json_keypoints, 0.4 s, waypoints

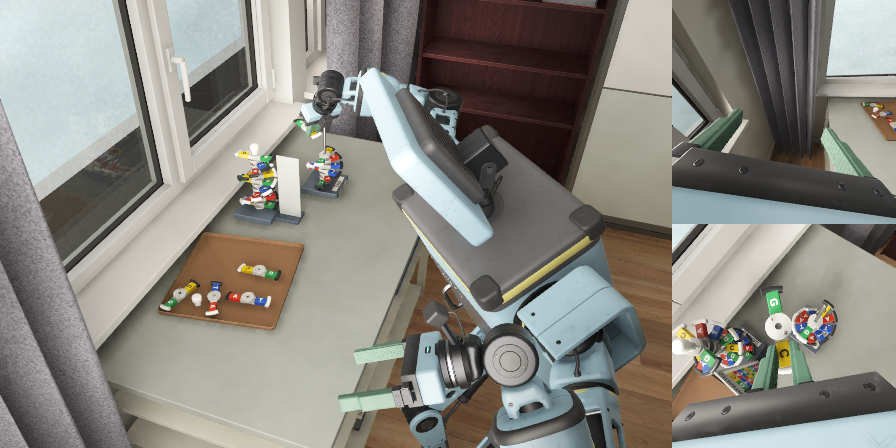R 156 -795 269, 9 -49 -87, -99 -17 -1, 17. L 467 247 474, 84 -42 -33, -52 -78 -34, 110. Base. Camera 688 719 1140, -30 -74 -61, -93 37 0
{"right": {"points": [145.0, -736.0, 373.4, 173.8, -791.8, 269.5, 137.5, -798.0, 269.3]}, "left": {"points": [365.5, 297.9, 514.1, 432.8, 196.7, 451.9, 500.8, 298.2, 496.5]}, "base": [0.0, 0.0, 0.000]}

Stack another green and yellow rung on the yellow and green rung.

{"right": {"points": [96.0, -773.1, 355.4, 102.6, -834.0, 251.8, 82.6, -832.8, 251.7]}, "left": {"points": [365.5, 297.9, 514.0, 432.8, 196.7, 451.8, 500.8, 298.2, 496.4]}, "base": [-0.1, -0.1, 0.000]}
